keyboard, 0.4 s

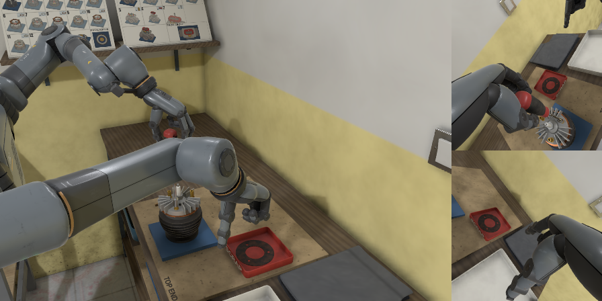R 27 454 600, 0 100 0, 68 0 73, 71, tips 17 -13 122, 29 105 124, 6 43 74, -13 40 66. L -146 389 879, -1 100 0, -100 -1 6, 39, tips 16 -19 124, 26 -75 125, 6 -75 125, -13 -40 66. Base. Camera 738, -1 43 90, 100 2 0

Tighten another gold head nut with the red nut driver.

L> r1 w1 q50
